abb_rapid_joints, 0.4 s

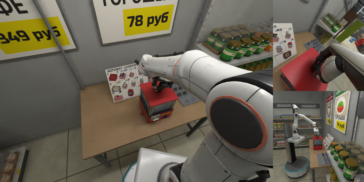R joints -28 4 120 -63 61 83, 553 122 288, 1 0 -100, 73 -69 0, 24, tips 19 41 175, 34 85 178, 9 87 178, -13 57 87, -30 57 78. Torso joints 574. Base. Camera 17 172 868, 63 12 -77, 19 -98 0
MoveAbsJ [-27.5,4.1,120.0,-62.6,60.8,83.1], vmax, fine, tool0;
g_MoveTo 23.8;
Set_thumb [18.7,41.2,175.4];
Set_index [34.4,85.5,178.0];
Set_middle [9.0,87.2,178.1];
Set_ring [-13.5,56.8,86.5];
Set_little [-29.7,56.6,77.9];
Set_torso [574.3];
Set_base [0.0,0.0,0.0];

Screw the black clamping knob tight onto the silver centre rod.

MoveAbsJ [-29.5,15.8,105.3,-62.9,88.9,95.4], vmax, fine, tool0;
g_MoveTo 8.7;
Set_thumb [24.7,60.2,170.4];
Set_index [32.0,72.9,174.3];
Set_middle [7.8,74.9,173.0];
Set_ring [-13.7,58.0,81.4];
Set_little [-30.3,58.5,72.9];
Set_base [0.0,0.1,0.0];
